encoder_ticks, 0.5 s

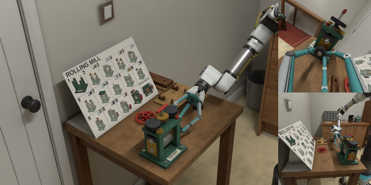R joints 24 55 -79 95 1 23 124, 464 -57 60, 35 88 -33, 93 -37 0, 29, tips 0 -45 201, 10 3 199, -7 4 199. Torso joints 531. Base. Camera 198 1083 972, 28 -79 -54, -95 -30 -6
2320,2674,1153,3128,2061,2306,3459,29,0,-45,201,10,3,199,-7,4,199,531,0,0,2048

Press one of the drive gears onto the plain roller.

2331,2657,1147,3125,2059,2292,3465,14,0,-21,197,6,-10,195,-2,-13,194,531,0,0,2048
